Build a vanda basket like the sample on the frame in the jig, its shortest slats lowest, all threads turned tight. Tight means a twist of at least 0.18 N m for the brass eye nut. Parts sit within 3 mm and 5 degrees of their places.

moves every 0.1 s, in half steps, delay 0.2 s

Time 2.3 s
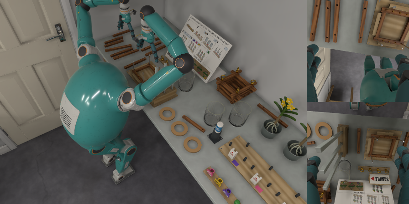C551 R490710507500600501437499578126t500425646i512574647m488574647e531677449 L455728580500600500563500422126t500575645i512426647m488426647e389694603

hold
R499494499e507504510 L499494499e504504504
R497478497501500499500e515506527 L499478499501500499500e511504511
R496462499e517498534 L499460499e515494513
R496448499501500499500e508486534 L497448497501500499500e515484510
R497444497500500497500e503480528 L497444497e517478506
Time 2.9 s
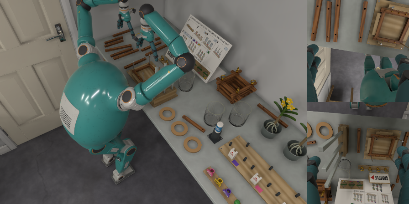C551 R489705507500600502437499578126t500425646i512574647m488574647e533678454 L455723579501600501563500422126t500575645i512426647m488426647e391694605

R497450497e497474517 L497448497e510474501
R499458499e494472506 L499458499500500500500e503470497
R499462499500500500500e492470497 L500462500e501472496
R500462500e486464489 L500464500e506476494
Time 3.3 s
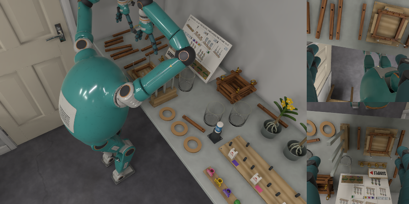C551 R488694506501600502437499578126t500425646i512574647m488574647e532672458 L454712579502600502563500422126t500575645i512426647m488426647e393688605

R503470503e486468486 L501472501499500501500e507484493
R508486506497500503500e487478484 L506488506497500503500e499484490
R510502507 L508504506497500503500
R508508506 L506510503
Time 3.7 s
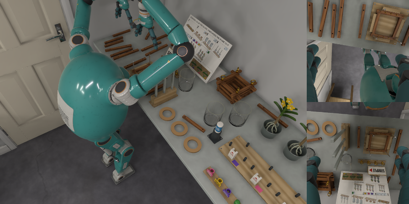C551 R489687507501600502437499578126t500425646i512574647m488574647e529665455 L454705579501600501563500422126t500575645i512426647m488426647e394683604

R504508504499500501500
hold
hold
R503500492501506499500t500506500i500494500m500494500
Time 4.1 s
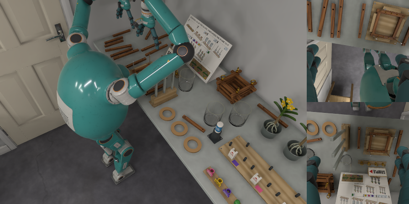C551 R490688508500600500437499578126t500425646i512574647m488574647e530666455 L456707580500600500563500422126t500575645i512426647m488426647e394683603

R514506486500512500500t500512500i500488500m500488500e503492469
R530516476500520500500t500511500i500489500m500489500e505488445
R540522464500528500500t500509499i500490499m500490499e505486417
R554532449500540500500t500507500i500489500m500489500e505492397
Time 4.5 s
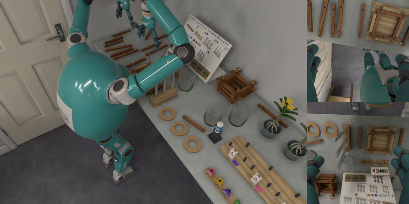C551 R493690505500600501444500583110t500436646i512563647m488563647e530665448 L455707580500600500563500422126t500575645i512426647m488426647e394683604

R568538438500550500500t500506500i500489500m500489500e506508393 L499498499
R578546431500556500500t500506500i500488500m500488500
R583548430500558500500t500507500i500489500m500489500
R584552428500560500500t500507500i500489500m500489500
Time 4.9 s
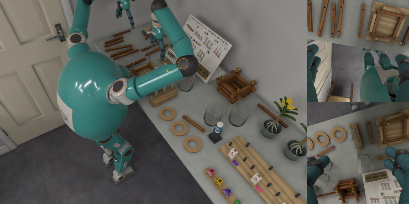C551 R510700490500600501482499598086t500445646i512548647m488548647e532667426 L455706580500600500563500422126t500575645i512426647m488426647e394683603

R583550427500560500500t500508500i500488500m500488500
R583550427499562499500t500509500i500488500m500488500
R583550430499560499500t500509500i500488500m500488500
R581552431499558499500t500509500i500488500m500488500
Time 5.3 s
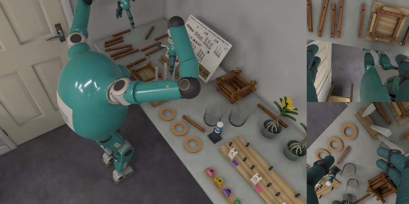C551 R526710477500600501522499598066t500453646i512536647m488536647e531676405 L455707580500600500563500422126t500575645i512426647m488426647e394683603

R577556433500556500500t500510500i500488500m500488500
R567572443500548500500t500512500i500494500m500494500
R551590455499538499500t500512500i500495500m500495500
R534606472499526499500t500513500
